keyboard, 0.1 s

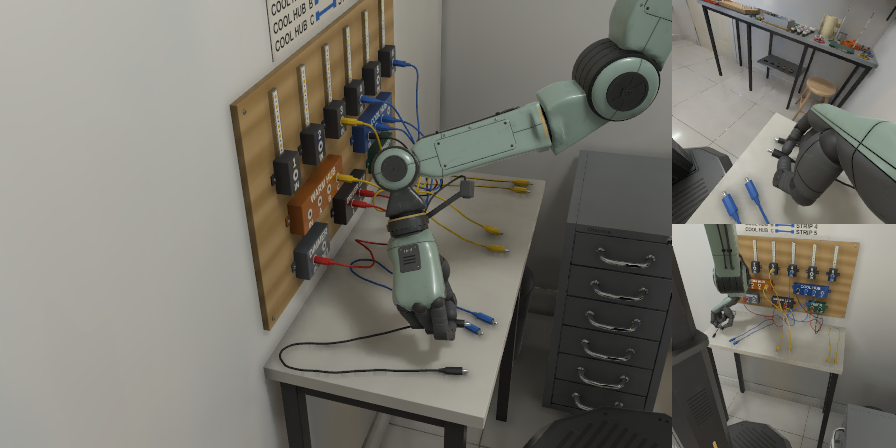R 137 732 849, 37 93 5, -22 14 -97, 0, tips 22 44 128, 25 68 130, 8 54 75, -14 52 67. Base. Camera 780, -3 53 85, 100 6 0

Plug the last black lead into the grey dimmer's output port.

> r7 s1 i2 e8 l1 thumb 1 2 -1 index 1 -2 -1
